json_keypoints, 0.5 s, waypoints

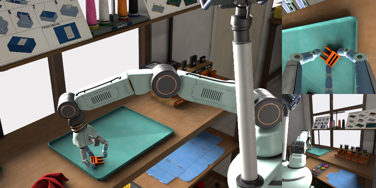R 400 434 25, -19 -26 -95, 57 76 -32, 52, tips 0 -34 147, 30 17 147, -30 17 147. Base. Camera -492 1137 879, 61 -65 -46, -73 -68 -1
{"arm": {"points": [423.0, 464.7, 138.2, 379.2, 406.6, 36.2, 420.6, 461.3, 12.9], "thumb": [0.0, -33.7, 146.6], "index": [30.2, 16.6, 146.6], "middle": [-30.3, 16.6, 146.6]}, "base": [0.0, 0.0, 0.000]}

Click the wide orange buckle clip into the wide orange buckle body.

{"arm": {"points": [423.0, 464.6, 136.2, 386.4, 415.6, 30.3, 413.5, 451.4, 15.0], "thumb": [0.0, -24.0, 143.4], "index": [17.6, 10.6, 142.6], "middle": [-17.6, 9.9, 142.6]}, "base": [-0.1, 0.2, 0.000]}
